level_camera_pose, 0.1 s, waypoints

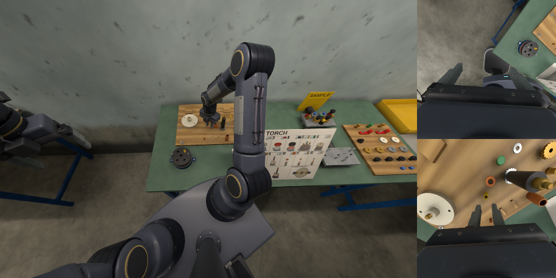R 8 690 511, 0 100 -1, 83 0 -55, 24. L -408 357 164, 0 100 0, 85 0 52, 110. Base. Head -32 59. Camera 766, 0 86 51, 100 0 0
R502672378500600499583500445024 L398589291500600500585500552110 B500500500 E500500

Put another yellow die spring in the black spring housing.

R505675382500600500582500443024 B500500501 E504497
